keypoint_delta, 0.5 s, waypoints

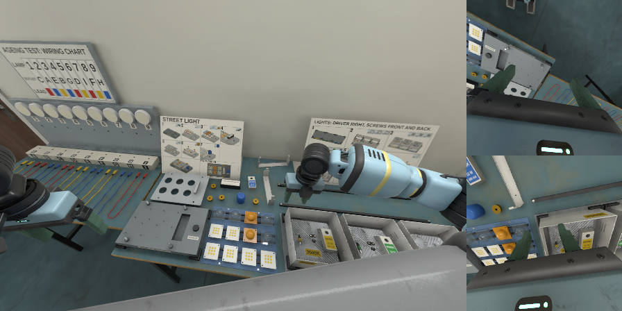R 232 510 322, -1 100 0, 100 1 -8, 54. L -368 371 149, 0 100 1, -99 0 -13, 110. Base. Head -8 42. Camera 637, 0 67 74, 100 0 0

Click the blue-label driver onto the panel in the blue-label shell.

R374513655500501491500501505 L500500500 B500500500 E499499
